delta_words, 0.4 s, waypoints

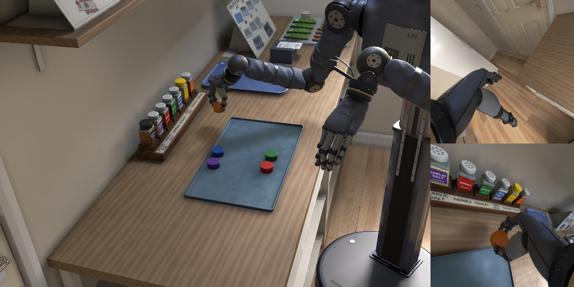R -44 909 1667, 0 100 0, -61 0 79, 36, tips 15 23 124, 23 74 125, 5 74 125, -10 43 56, -22 42 51. L 241 677 980, 0 100 0, 72 0 70, 96, tips 15 12 123, 21 -106 124, 4 -106 125, -13 -107 122, -28 -104 102. Base. Camera 1882, -4 54 84, 100 7 0

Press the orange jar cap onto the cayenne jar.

R left 69 up 60 away 124 cw 4 close 15t504543481i498475493m500477491r500500500l501499501 L right 0 B500500500
